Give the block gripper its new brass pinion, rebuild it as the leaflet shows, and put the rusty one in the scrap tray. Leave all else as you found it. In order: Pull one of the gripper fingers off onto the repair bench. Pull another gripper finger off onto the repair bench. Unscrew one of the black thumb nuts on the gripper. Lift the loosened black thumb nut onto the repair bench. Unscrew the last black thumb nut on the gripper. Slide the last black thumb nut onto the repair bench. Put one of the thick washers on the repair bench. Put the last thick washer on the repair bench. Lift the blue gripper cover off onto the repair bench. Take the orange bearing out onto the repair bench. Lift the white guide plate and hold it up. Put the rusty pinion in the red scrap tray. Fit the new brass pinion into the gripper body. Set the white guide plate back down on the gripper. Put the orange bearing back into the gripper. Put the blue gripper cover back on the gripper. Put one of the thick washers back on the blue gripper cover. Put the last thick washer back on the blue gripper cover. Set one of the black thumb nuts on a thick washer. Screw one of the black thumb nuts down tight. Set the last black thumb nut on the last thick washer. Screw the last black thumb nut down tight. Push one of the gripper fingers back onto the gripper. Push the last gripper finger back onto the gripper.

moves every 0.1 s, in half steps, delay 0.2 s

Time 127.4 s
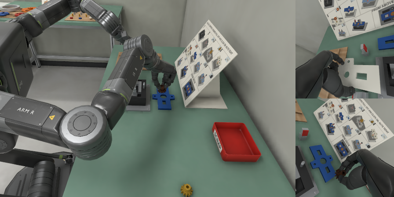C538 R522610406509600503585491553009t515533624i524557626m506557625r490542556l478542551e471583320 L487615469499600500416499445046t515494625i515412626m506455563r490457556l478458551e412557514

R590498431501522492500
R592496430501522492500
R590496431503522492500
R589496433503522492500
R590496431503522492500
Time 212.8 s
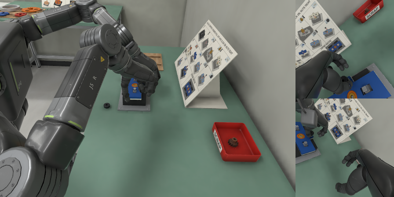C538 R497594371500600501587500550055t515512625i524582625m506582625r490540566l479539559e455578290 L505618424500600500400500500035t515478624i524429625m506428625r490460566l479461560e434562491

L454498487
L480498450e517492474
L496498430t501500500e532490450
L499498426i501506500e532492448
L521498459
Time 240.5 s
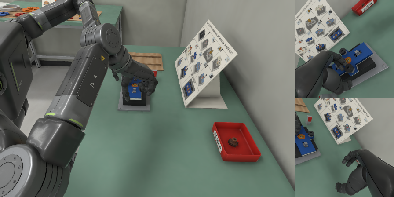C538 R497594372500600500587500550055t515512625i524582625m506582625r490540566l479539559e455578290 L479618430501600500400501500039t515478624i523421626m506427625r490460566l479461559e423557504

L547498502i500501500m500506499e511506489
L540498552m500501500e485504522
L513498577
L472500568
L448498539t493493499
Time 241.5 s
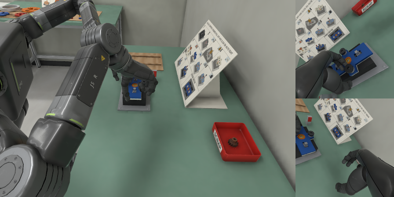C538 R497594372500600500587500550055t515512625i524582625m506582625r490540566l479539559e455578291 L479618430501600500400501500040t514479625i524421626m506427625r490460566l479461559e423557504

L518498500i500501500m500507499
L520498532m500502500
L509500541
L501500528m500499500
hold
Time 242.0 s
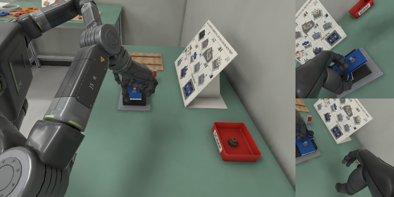C538 R497594372500600500587500550055t515512625i524582625m506582625r490540566l479539559e455578290 L482618426500600500400500500035t515478624i524428626m506428625r490460566l479461559e427556498

hold
hold
hold
hold
hold
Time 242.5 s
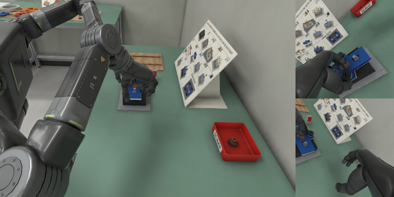C538 R497594372500600500587500550055t515512625i524582625m506582625r490540566l479539559e455578290 L482618428500600500400500500036t515478624i524428626m506427625r490460566l479461559e426557501

L498498502
hold
hold
hold
hold
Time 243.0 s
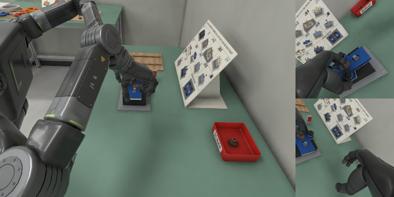C538 R497594372500600500587500550055t515512625i524582625m506582625r490540566l479539559e455578290 L482618428500600500400500500036t515478624i524428626m506427625r490460566l479461559e426557501

L498498498
L496498482
L498498468
L513498474
L526498499
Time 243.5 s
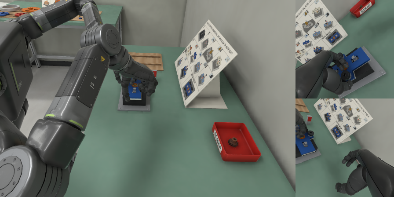C538 R497594372500600500587500550055t515512625i524582625m506582625r490540566l479539559e455578290 L482618426500600500400500500036t515478624i524428626m506427625r490460566l479461559e427557500

L521498540e485502522
L502498570e463502547
L470498570500498500500
L449498542t492493499
L454500489t498497500
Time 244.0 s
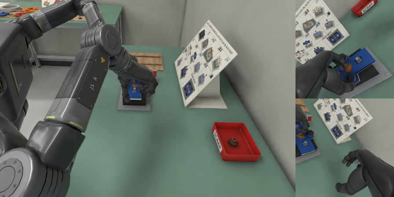C538 R497595371500600501587500550055t515512625i524582625m506582625r490540566l479539559e455579291 L485618430500600500400500500043t521485625i524428626m506427625r490460566l479461559e426557501

L478498450t500499500
L494498430t501500500
L499500428e542492445
L521500459i500506499e528496462
L545498503i500501500m501506499e509504491
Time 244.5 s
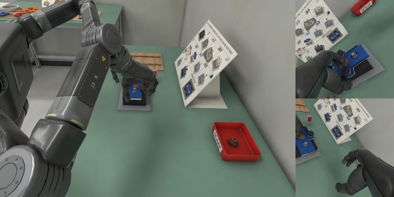C538 R497595372500600500587500550055t515512625i524582625m506582625r490540566l479539559e455578291 L479618426500600500400500499040t515478624i524426626m506422626r490460566l479461559e426557501

L540500552m500502500e485512526
L513498577e462510553
L472498570e454504556
L448498539t494493499e463496541
L454500487t499498500
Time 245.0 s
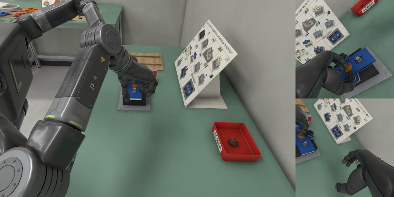C538 R497594372500600501587500550055t515512625i524582625m506582625r490540566l479539559e455578291 L485619432499600500400499500040t517483625i524428626m506428625r490460566l479461559e426558501

L480498450
L496496430
L499498428i501506499
L521498459i500506499m501503499
L544500501i500501500m501506499
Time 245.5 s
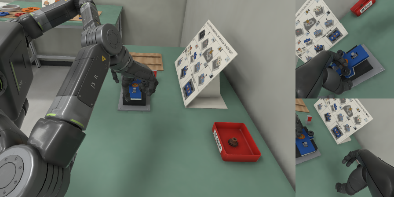C538 R497595372500600500587500550055t515512625i524582625m506582625r490540566l479539559e455578290 L479619426500600500400500499040t515479624i524426626m505423627r490460566l479461559e426556501

L542498549e485506524
L513500577i500499500m500501500
L472498570m500499500
L449496540t494493499
L454498487t499497500
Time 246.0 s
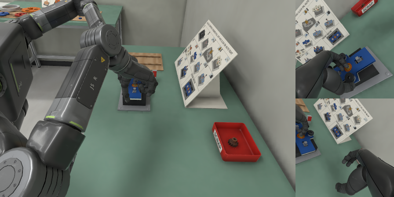C538 R497595372500600500587500550055t515512625i524582625m506582625r490540566l479539559e455578291 L485619432499600500400499500040t517483625i524428626m507429625r490460566l479461559e426558501

L478498450t500499500
L494498430e540486449
L499500428i501506500
L521498459i500507499m500504499
L547500502i500502500m500506499
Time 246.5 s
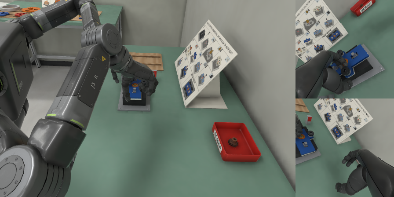C538 R497594372500600500587500550055t515512625i524582625m506582625r490540566l479539559e455578291 L479619426500600500400500499040t515478625i524425626m506422626r490460566l479461559e426557501

L542498551
L515500577i500499500m500501500e464510551
L487498560m500499500e465500543
L473496523t493492499m500499500
L476498483t498497499
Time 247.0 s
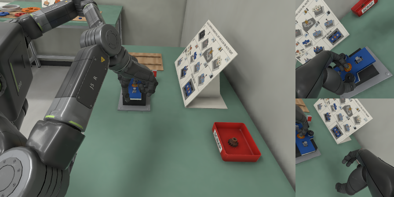C538 R497594372500600500587500550055t515512625i524582625m506582625r490540566l479539559e455578291 L485619432499600500400499500040t518483625i524428625m506429625r490460566l479461559e426558501

L488500465
L497500472t501501500
hold
hold
Lt500498500i500502500m500503500
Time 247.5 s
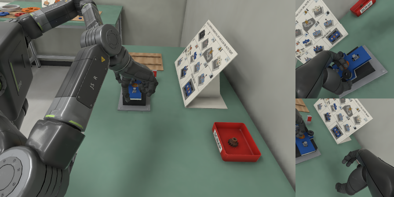C538 R497595372500600500587500550055t515512625i524582625m506582625r490540566l479539559e455578290 L482619428500600500400500500036t515478624i524428625m506428625r490460566l479461559e426558501

Lt500495500i500505500m500505500
Lm500505500
Lt500496500i500505500m500505500
Lt500496500i500505500m500505500
Lt500496500i500505500m500505500
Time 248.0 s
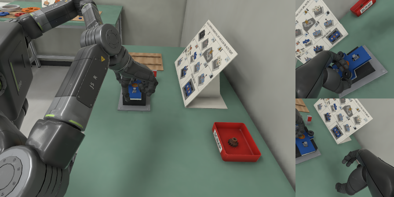C538 R497594372500600500587500550055t515512625i524582625m506582625r490540566l479539559e455578290 L482619428500600500400500500027t515474624i524433625m506432625r490460566l479461559e426558501

Lt500501500i499500500m500501500
Lt501488496i499506498m500506497r500500499l500500499
Lt502475491i498512496m499512494r500500497l500500497
Lt503466486i498517494m499516492l501500497
L498496500500508500500r500500497
L498496502500540500500i497517494m500516493r500500497l501499498
L498498502500576500500l501499498e467506540
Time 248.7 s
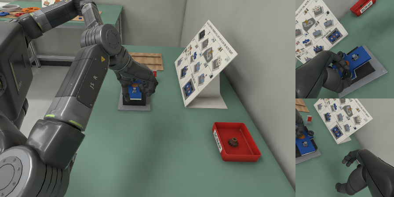C538 R497594372500600500587500550055t515512625i524582625m506582625r490540566l479539559e455578290 L482619428500600500400500500020t516471624i524436625m506436625r490460564l478461557e426558501

L498498502498590500500r500500497l500500498
L496496500498586498500r500500497l500500498
L496496500498582498500
L496498498500582500500t499468486i498518493r500499498l500499498
L496496498500584500500e516572500
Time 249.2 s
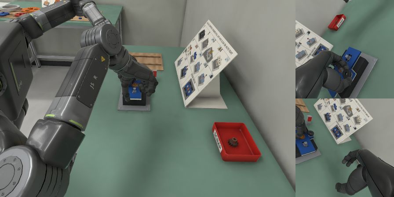C538 R497594372500600500587500550055t515512625i524582625m506582625r490540566l479539559e455578290 L482619429499600500415499553019t518470624i523436625m506437625r490460559l479460554e420561508

L496496498498580500500e521590493
L494496499498552500500t498468487m499514494r500499499l500499499
L494496499498522500500
L494496499500506500500
Lt497468487r499499499
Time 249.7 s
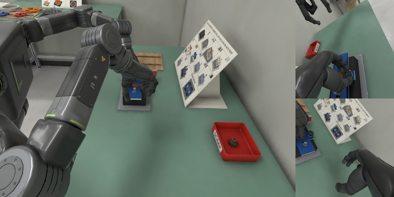C538 R497594372500600500587500550055t515512625i524582625m506582625r490540566l479539559e455578290 L482619429500600500464500593019t519470624i524436625m506438625r490459557l479459552e423576509

hold
Lt498483495i498509498m501508497
Lt501500500i500499500m500501500r501501500
Lt501501500m500499500
Lt500501500i500498500m500499500
Lt500501499i500498500m500498499
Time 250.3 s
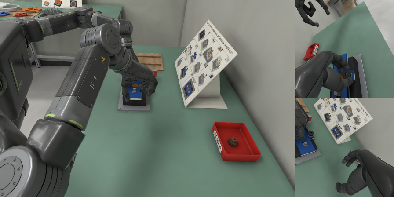C538 R497594372500600500587500550055t515512625i524582625m506582625r490540566l479539559e455578290 L482619429499600499466501594021t519472624i525435625m505436626r490458556l478459551e423576508

Lt500502499i500497500m500498499
Lt499508500i500492500m501492500r500501502l500500502
Lt498507500i499494500m501492500r499501506l500501503
Lt497505500m501494500r499501505l500502506
Lt498501500m501498500
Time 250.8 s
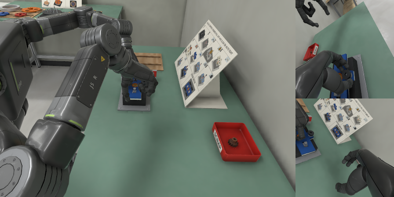C538 R497594372500600500587500550055t515512625i524582625m506582625r490540566l479539559e455578290 L482619428499600499466500594033t518477624i525429625m505430625r491460558l478459552e423576508

L498498502500482500500r500500502l500500503
L498498502502450500500r500500502l501500502e484470514
L496498500502424500500t499500500r500500502
L496496500500414498500r500500502
L498498498500414498500r500500502l500500501e502488498
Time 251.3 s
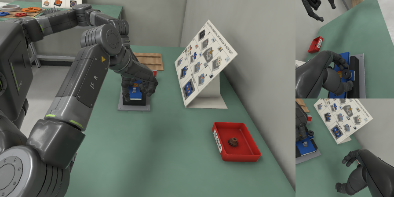C538 R497595372500600500587500550055t515512625i524582625m506582625r490540566l479539559e455578290 L482619429499600500446499584038t516480624i524427625m506426625r490460563l478460558e422574509

L498492500496420500500e513522490
L500472502486442504500e506532499
L500452514478466505500e486518516
L493450539475480507500t500493499i500504499m500504499e460510537
L486458566473482507500t500499500i500501500m500502500e436510554
